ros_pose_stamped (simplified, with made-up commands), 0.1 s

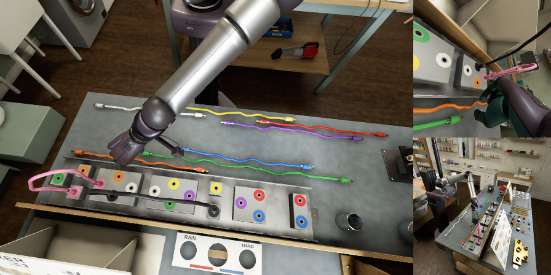R 589 -161 936, -23 -35 -91, 83 -55 1, 12, tips 15 28 124, 15 65 126, 6 44 74, -10 40 66, -21 39 60. Base. Camera 754 101 1506, -41 -5 -91, -13 99 1
pose: {position: {x: 0.5895, y: -0.1610, z: 0.9362}, orientation: {x: 0.861, y: 0.460, z: -0.189, w: 0.105}}
gripper: {position: 0.0118}
thumb: {thumb_x: 0.0149, thumb_y: 0.0277, thumb_z: 0.1242}
index: {index_x: 0.0153, index_y: 0.0654, index_z: 0.1256}
middle: {middle_x: 0.0064, middle_y: 0.0436, middle_z: 0.0741}
ring: {ring_x: -0.0096, ring_y: 0.0405, ring_z: 0.0662}
little: {little_x: -0.0215, little_y: 0.0391, little_z: 0.0599}
base: {forward: 0.0000, left: 0.0000, turn_left: 0.000}

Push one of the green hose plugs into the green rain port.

pose: {position: {x: 0.5796, y: -0.1513, z: 0.9341}, orientation: {x: 0.775, y: 0.556, z: -0.241, w: 0.179}}
gripper: {position: 0.0115}
thumb: {thumb_x: 0.0149, thumb_y: 0.0276, thumb_z: 0.1249}
index: {index_x: 0.0145, index_y: 0.0656, index_z: 0.1257}
middle: {middle_x: 0.0063, middle_y: 0.0435, middle_z: 0.0741}
ring: {ring_x: -0.0096, ring_y: 0.0405, ring_z: 0.0663}
little: {little_x: -0.0212, little_y: 0.0392, little_z: 0.0601}
base: {forward: 0.0000, left: -0.0002, turn_left: 0.000}
